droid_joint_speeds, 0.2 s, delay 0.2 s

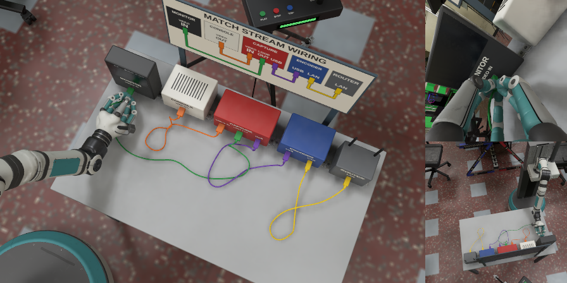R joints 18 56 100 157 56 31, 794 -151 49, 98 2 -20, -20 37 -91, 5, tips 0 -8 144, 8 -2 143, 6 8 144, -3 13 145, -10 -7 145. Torso joints 664. Base. Camera 399 -647 1403, 27 13 -95, 43 -90 0

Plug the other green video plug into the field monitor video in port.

[0.01, 0.02, 0.01, -0.04, 0.10, -0.01, 0.96, 0.000, 0.000, 0.000, 0.005, 0.000, 0.005, 0.004, 0.005, 0.005, -0.005, 0.005, 0.005, 0.000, 0.000, 0.000, 0.000, 0.000, 0.000, 0.00]
